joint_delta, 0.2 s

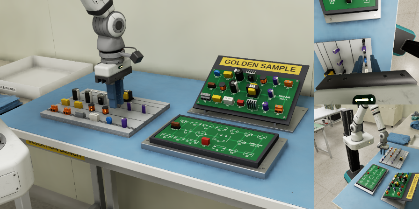R joints -11 27 124 0 28 77, 478 80 96, 0 0 -100, -91 -41 0, 22. Torso joints 569. Base. Camera -53 -915 553, 51 76 -39, 82 -57 -5

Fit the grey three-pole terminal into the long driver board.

R424496510502495574503 B500500500
